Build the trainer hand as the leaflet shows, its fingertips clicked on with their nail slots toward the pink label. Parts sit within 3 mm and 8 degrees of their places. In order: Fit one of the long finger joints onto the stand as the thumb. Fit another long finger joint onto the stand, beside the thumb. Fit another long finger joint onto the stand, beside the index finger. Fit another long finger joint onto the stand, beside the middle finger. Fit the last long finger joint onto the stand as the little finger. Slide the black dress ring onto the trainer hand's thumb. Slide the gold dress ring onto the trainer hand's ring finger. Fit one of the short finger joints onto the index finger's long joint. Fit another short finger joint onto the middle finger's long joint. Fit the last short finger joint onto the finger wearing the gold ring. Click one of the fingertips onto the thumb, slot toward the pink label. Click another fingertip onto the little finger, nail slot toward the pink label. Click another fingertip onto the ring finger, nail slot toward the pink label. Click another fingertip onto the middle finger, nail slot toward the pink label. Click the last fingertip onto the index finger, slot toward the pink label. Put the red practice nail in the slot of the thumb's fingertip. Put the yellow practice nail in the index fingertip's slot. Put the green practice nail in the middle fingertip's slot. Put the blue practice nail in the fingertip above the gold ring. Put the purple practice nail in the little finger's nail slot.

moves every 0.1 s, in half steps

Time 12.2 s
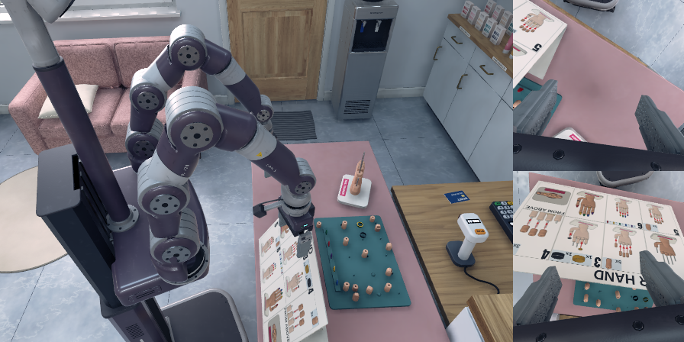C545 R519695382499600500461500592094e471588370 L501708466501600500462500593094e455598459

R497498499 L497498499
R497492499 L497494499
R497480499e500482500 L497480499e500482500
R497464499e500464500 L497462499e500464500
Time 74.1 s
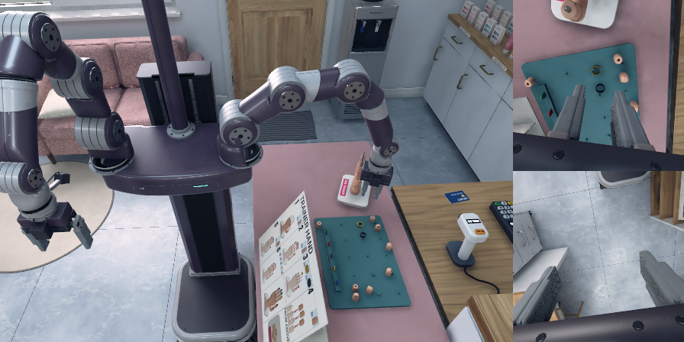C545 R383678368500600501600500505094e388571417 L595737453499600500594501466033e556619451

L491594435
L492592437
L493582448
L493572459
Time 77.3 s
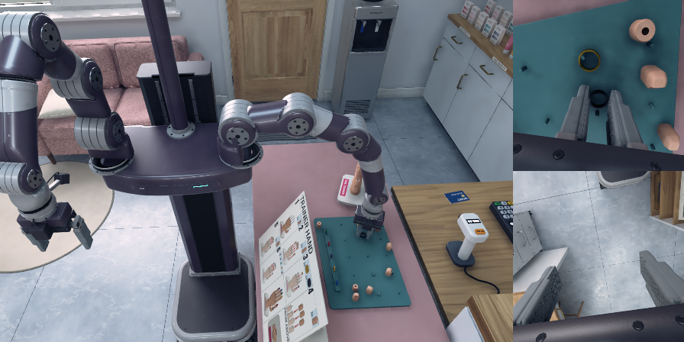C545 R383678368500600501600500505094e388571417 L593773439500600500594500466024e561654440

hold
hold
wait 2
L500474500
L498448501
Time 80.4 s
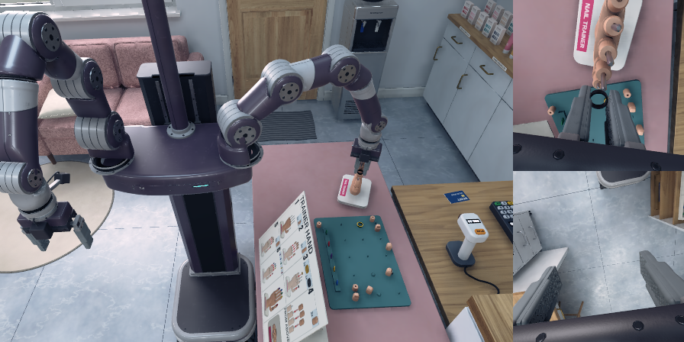C545 R383678368500600501600500505094e388571417 L591732479499600500594501466021e552617466

L497540499
L497532499
L497518499
hold
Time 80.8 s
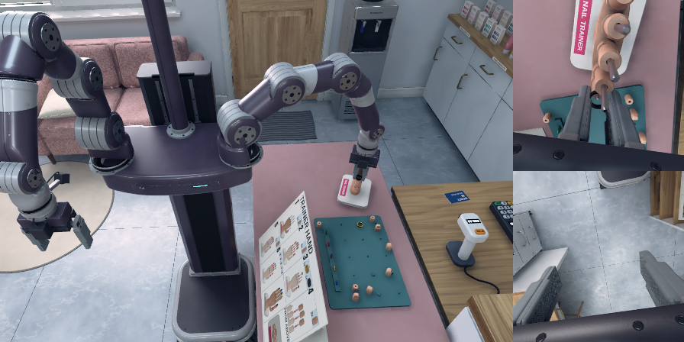C545 R383678368500600501600500505094e388571417 L591738479500600500594500466021e554622466

hold
hold
hold
L498502501
L499508503
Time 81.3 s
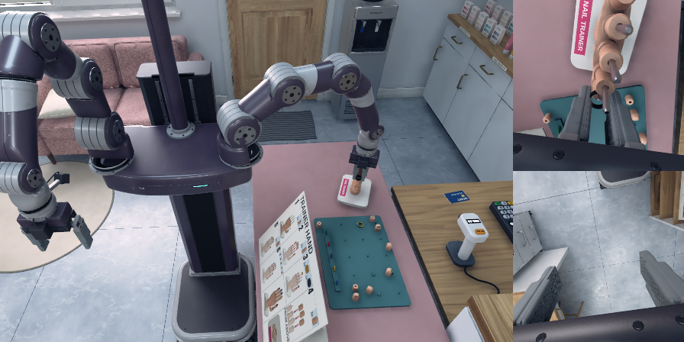C545 R383678368500600501600500505094e388571417 L590738479500600500594500466021e554623466

L498508501
L499504498
L498502496
L496502497
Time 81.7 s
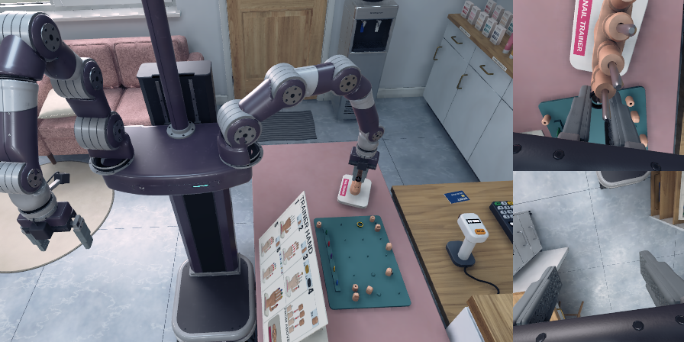C545 R383678368500600501600500505094e388571417 L590740479500600500594500466021e554624467

L497504499
L500504500
L500502500
hold
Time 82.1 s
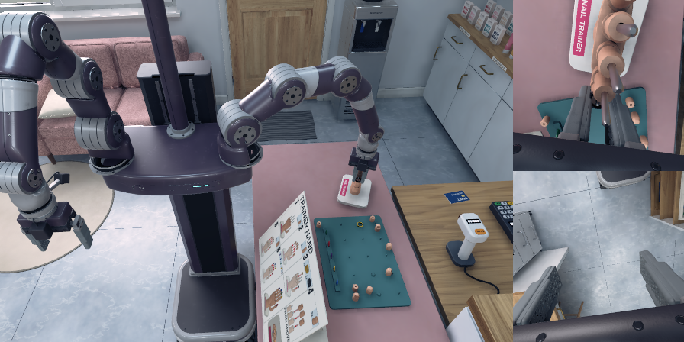C545 R383678368500600501600500505094e388571417 L591741479500600500594500466021e554625467

hold
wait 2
L497514499
L497530499
L498532501
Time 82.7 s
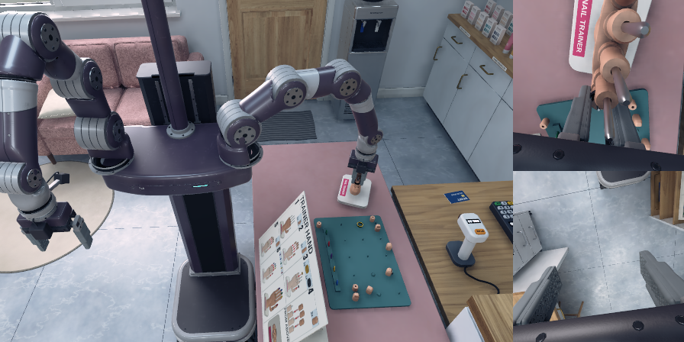C545 R383678368500600501600500505094e388571417 L590744479499600500594501466021e555628467

L500526500
L497514499
L497502499499500498515
L497498499499500498508
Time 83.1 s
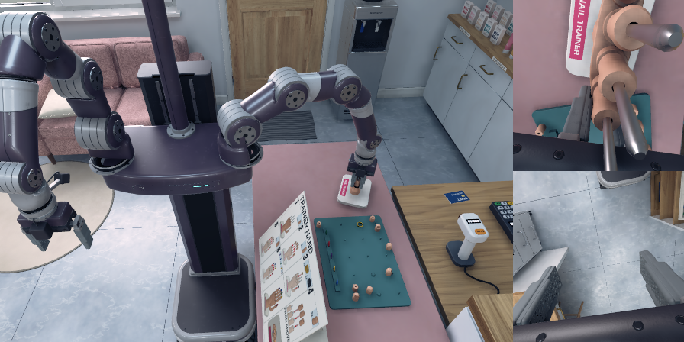C545 R383678368500600501600500505094e388571417 L591748479500600500594500466021e556631467

L498496501500500500500
hold
L499498498
hold
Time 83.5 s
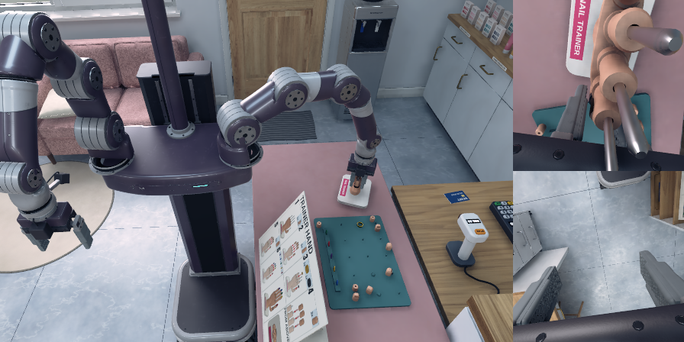C545 R383678368500600501600500505094e388571417 L591748479500600500594500466029e556631467

hold
hold
hold
L498476501
L498452501
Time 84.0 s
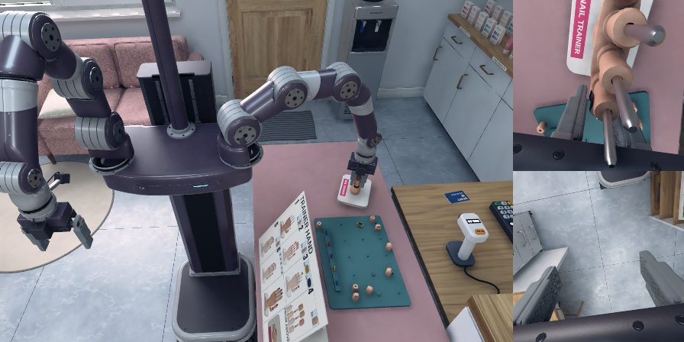C545 R383678368500600501600500505094e388571417 L591746479500600500594500466029e555630467

L499434498
L498430492
L499444476500496500500
L501466455500490500500
